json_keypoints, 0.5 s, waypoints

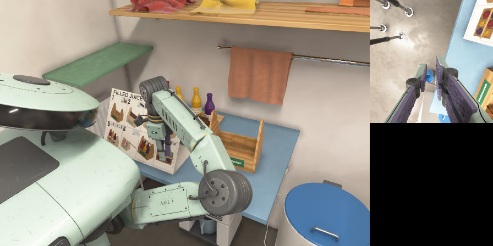R 460 14 228, 0 0 -100, 94 35 0, 14. Base. Camera -21 -503 817, 63 54 -56, 61 -79 -6
{"arm": {"points": [460.3, 14.2, 347.6, 444.3, 8.2, 227.5, 476.4, 20.4, 227.6]}, "base": [0.0, 0.0, 0.000]}

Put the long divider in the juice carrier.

{"arm": {"points": [460.7, 14.5, 347.4, 444.5, 8.5, 227.4, 476.7, 20.6, 227.4]}, "base": [145.4, 16.6, -0.126]}
